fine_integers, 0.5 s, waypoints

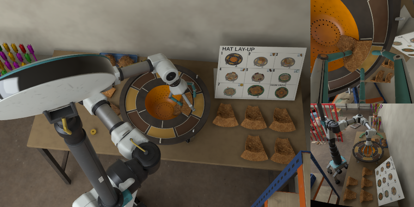R 206 -616 120, -29 -26 -92, -68 -62 39, 73, tips 0 -45 199, 37 21 199, -36 22 200. Base. Camera -358 68 1748, 37 -30 -88, -67 -75 -2
20646,-61588,12017,25330,-11209,-2334,7343,0,-4454,19923,3680,2138,19937,-3635,2153,19957,0,0,0

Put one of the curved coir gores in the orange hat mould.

18382,-61542,15929,24755,-12552,-1400,7891,0,-4534,19937,3980,2338,19937,-4035,2353,19957,-10,-1,-2
